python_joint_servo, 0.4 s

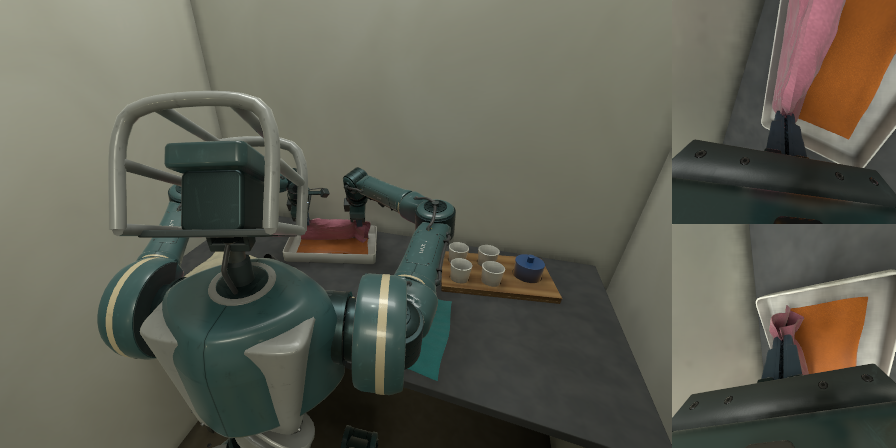R joints 98 19 -94 67 -100 74 -44, 647 -95 90, 41 2 -91, -91 -7 -41, 2. L joints 106 18 -107 71 87 -70 -32, 637 94 91, 43 3 -90, -90 -5 -43, 2. Torso joints 252. Base. Camera -320 -234 635, 85 20 -49, 19 -98 -6
right.servo_j([1.713, 0.328, -1.644, 1.175, -1.747, 1.300, -0.762])
right.gripper.move(0.002)
left.servo_j([1.849, 0.308, -1.867, 1.237, 1.515, -1.219, -0.556])
left.gripper.move(0.002)
torso.move(0.252)
base.move(0.000, 0.000, 0.000)

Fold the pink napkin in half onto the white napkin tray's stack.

right.servo_j([1.699, 0.402, -1.665, 1.345, -1.799, 1.275, -0.650])
right.gripper.move(0.000)
left.servo_j([1.847, 0.357, -1.886, 1.382, 1.462, -1.199, -0.447])
left.gripper.move(0.000)
